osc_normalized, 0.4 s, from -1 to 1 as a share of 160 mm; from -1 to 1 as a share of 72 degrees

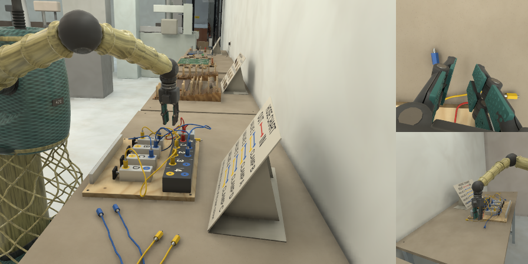R 599 239 78, -2 14 -99, 99 13 0, 30. Base. Camera 1201 -1001 501, -33 88 -33, 93 36 3

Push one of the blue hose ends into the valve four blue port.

[-0.012, 0.001, -0.021, -0.012, 0.003, -0.425, 0.47, 0.000, 0.000, 0.000]
